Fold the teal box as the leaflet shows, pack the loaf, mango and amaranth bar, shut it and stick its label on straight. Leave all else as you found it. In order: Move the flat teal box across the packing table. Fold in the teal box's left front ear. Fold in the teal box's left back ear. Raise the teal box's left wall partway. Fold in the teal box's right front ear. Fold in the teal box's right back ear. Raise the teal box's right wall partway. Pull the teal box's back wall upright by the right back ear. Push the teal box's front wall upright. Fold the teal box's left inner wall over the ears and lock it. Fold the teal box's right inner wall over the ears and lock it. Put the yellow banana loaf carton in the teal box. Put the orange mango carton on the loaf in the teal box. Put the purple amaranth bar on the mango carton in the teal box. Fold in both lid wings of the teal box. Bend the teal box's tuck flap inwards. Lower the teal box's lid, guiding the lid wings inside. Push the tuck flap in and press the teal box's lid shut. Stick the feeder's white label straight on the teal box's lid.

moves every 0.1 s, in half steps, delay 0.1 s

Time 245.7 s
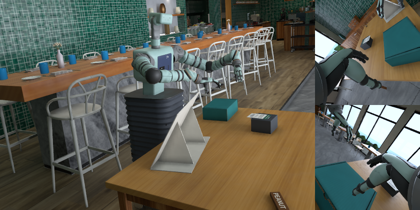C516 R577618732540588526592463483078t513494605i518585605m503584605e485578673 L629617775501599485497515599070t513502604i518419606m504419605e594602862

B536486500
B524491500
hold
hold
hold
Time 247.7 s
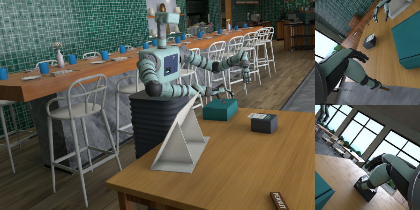C516 R593628692565576501574436480041t513512605i517565605m503566605e483593662 L638618762501599486497514599070t513502604i518419606m504419605e603602850

R516546432481514474500t500506499i500493499m500494499e489580540
R519548436481514474500t500500499i500499500m500499500e501582547
R531548443481516474500t500509499i500495499m500498499e523576552
R540542453482514476500t500500501i500502500m500501500
R527524475490508486500
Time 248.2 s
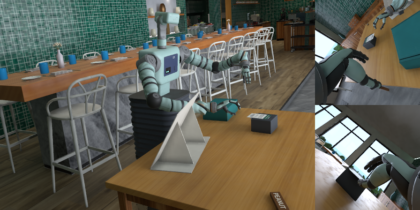C516 R600641673580557480555418484030t513518604i517560605m503562605e482612672 L638618762501599486497514599070t513502604i518419606m504419605e603603850

R509506494497504495500
Rt500499500
hold
hold
hold
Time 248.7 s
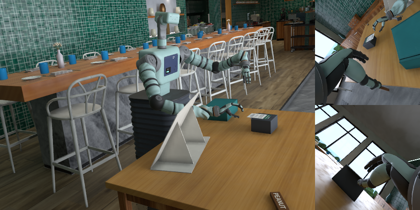C516 R603643671581553476551415485033t513516605i517562605m503562605e485617677 L638618762501599486497514599070t513502604i518419606m504419605e603602850

R500496500
R500494500
hold
hold
hold
R523502494
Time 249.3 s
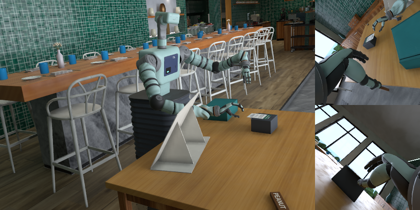C516 R603643671581553476551415485033t513516605i517562605m503562605e486617677 L638618762501599486497514599070t513502604i518419606m504419605e603602850

R548506486
R550504486
R540500488
R533498490
R527500491
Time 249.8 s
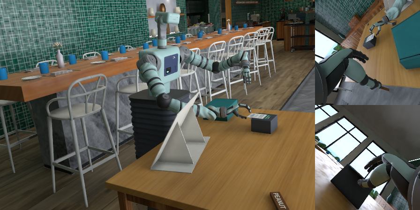C516 R614644668581553476551415485034t513516605i517562605m503562605e496616679 L639618762500599486497514599070t513502604i518419606m504419605e603602849

R515498494
R504496499
hold
Rt500504499i500498500m500498500
Rt500506499i500496500m500496500
R498496500t500505500m500496500
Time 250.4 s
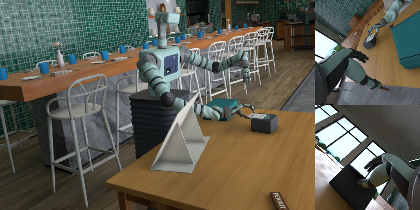C516 R618645667581553476551415485033t513517605i517562605m503562605e501615681 L638618762501599486497514599070t513502604i518419606m504419605e603602850

Rt500503500i500496500m500496500
Rt500503500i500496500m500496500
Rt500504500i500496500m500496500
Ri500496500m500496500
Rt500503500i500496500m500496500
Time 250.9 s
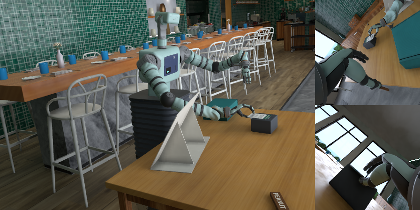C516 R618645667581553476551415485020t513523604i517556605m503556605e501615681 L638618762501599486497514599070t513502604i518419606m504419605e603602850

Rt500503500i500496500m500496500
Rt500504500i500496500m500496500
Ri500496500m500496500
Rt500504500i500496500m500496500
Rt500504500i500495500m500495500
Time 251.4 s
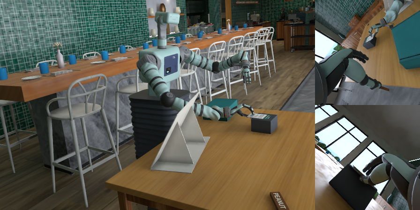C516 R618645667581553476551415485009t513528604i517550605m503550605e501615681 L638618762501599486497514599070t513502604i518419606m504419605e603602850

Rt500504500i500495500m500495500
Rt500504500i500495500m500495500
Rt499504500i500496500m500496500
Rt500502499i500498499m500500499
Rt500506498i500496498m500499499
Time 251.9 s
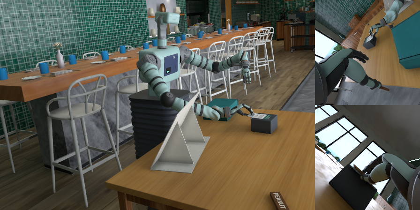C516 R618645667581553476551415485000t513532605i518545606m503544606e501615681 L638618762501599486497514599070t513502604i518419606m504419605e603602850

Rt501510496i499493496m501497498
Rt501511496i500494497
Ri500495497m500498499
Ri500495497
Ri499495497
Ri499495497
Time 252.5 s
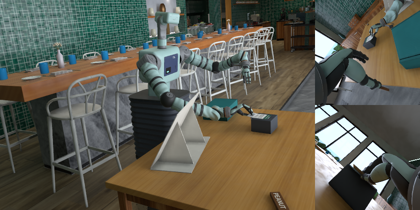C516 R618644667581553476550415485000t513533604i517543605m503543605e501615681 L638618762501599486497514599070t513502604i518419606m504419605e603602850

hold
R496496501
R491488506
R486476510
R481466513500498500500
R484460510
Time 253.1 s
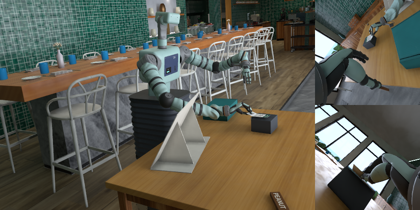C516 R616642668581553476551415485000t513533604i517541605m503543605e499615680 L639618762500599486497514599070t513502604i518419606m504419605e603603850

R491454506i500497498e490484484
R497450503
R499466502
R498486500
hold
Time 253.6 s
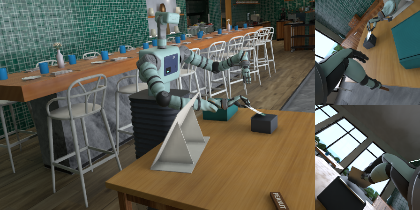C516 R615632669581553476551415485000t513533604i517541605m503543605e495612676 L639618762500599486497514599070t513502604i518419606m504419605e603602850

hold
hold
hold
R496496501
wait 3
R481464521504500499500 L488498460498510500500t500494500i500505500m500506500
